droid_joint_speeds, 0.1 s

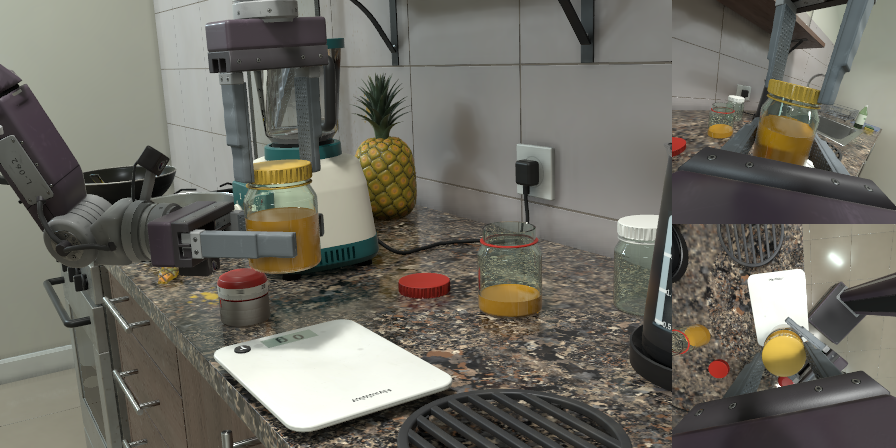R joints 33 23 114 0 43 94, 342 -375 213, -1 0 -100, -80 60 0, 67. L joints -49 89 66 137 71 17, 342 -393 140, 1 -100 0, -100 -1 1, 75. Torso joints 831. Camera -389 -684 327, 92 32 -22, 31 -95 -6

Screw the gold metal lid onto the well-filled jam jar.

[-0.02, -0.03, 0.04, -0.03, -0.04, 0.65, 0.48, 0.00, 0.00, 0.00, 0.00, 0.00, 0.00, 0.41, 0.000]
